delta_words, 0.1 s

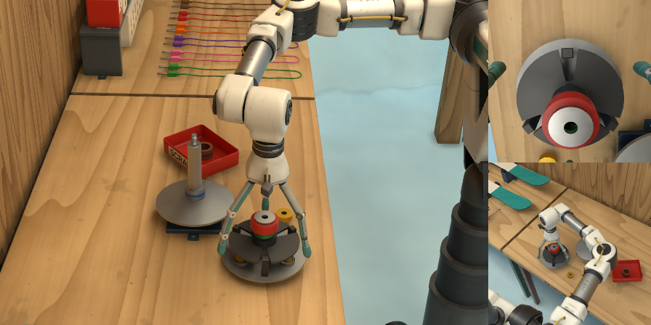R 61 1017 1286, 0 100 0, -85 0 53, 175, tips 0 -96 199, 84 48 200, -83 48 199. Camera 1082, 1 55 84, 100 -2 0

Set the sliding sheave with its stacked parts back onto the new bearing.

R left 1 down 31t500500500i500500500m500500500
